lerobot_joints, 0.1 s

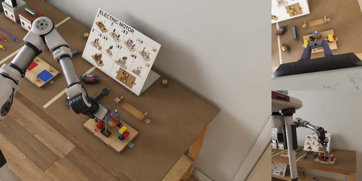R joints -17 107 93 137 112 93 -121, 578 -258 1005, 59 -1 -81, 0 -100 1, 36. Torso joints 684. Base. Camera -98 -890 2277, 52 36 -77, 62 -78 5
{"j1.pos": -17.4, "j2.pos": 107.4, "j3.pos": 93.0, "j4.pos": 137.0, "j5.pos": 111.8, "j6.pos": 93.3, "j7.pos": -121.0, "grip.pos": 33, "t1.pos": 684.1, "forward.pos": 0.0, "left.pos": 0.0, "turn_left.pos": 0.0}

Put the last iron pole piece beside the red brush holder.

{"j1.pos": -17.2, "j2.pos": 107.1, "j3.pos": 93.6, "j4.pos": 137.1, "j5.pos": 112.4, "j6.pos": 93.3, "j7.pos": -121.3, "grip.pos": 0, "t1.pos": 684.2, "forward.pos": 0.1, "left.pos": 0.0, "turn_left.pos": 0.0}
